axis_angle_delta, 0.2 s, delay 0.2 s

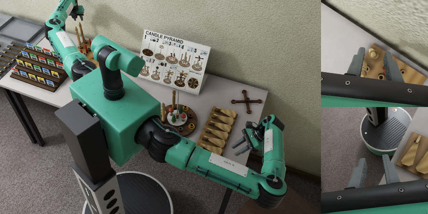R 412 -380 189, -59 36 -72, 53 85 0, 30. L 475 967 201, 28 29 -91, 71 -70 0, 35. Base. Camera -390 -718 1473, 44 46 -77, 72 -70 -1

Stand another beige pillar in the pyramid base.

right position: 0.0 0.0 0.0
left position: 0.1 0.1 -0.4; rotation: -0.12 -0.66 0.74 0.3
base: 0.0 0.0 0.0
